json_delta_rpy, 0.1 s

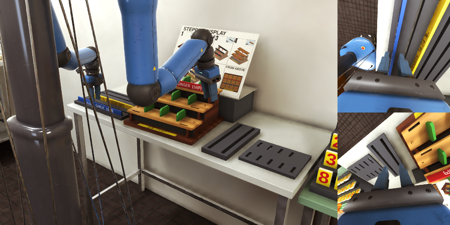R 425 -293 212, 20 -12 -97, 50 86 0, 31. L 505 357 61, 0 0 -100, 98 -17 0, 26. Base. Camera -677 -716 636, 81 44 -39, 48 -88 0

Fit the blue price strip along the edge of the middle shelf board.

{"left": {"position": {"x": 0.0, "y": 0.0, "z": -7.9}}}
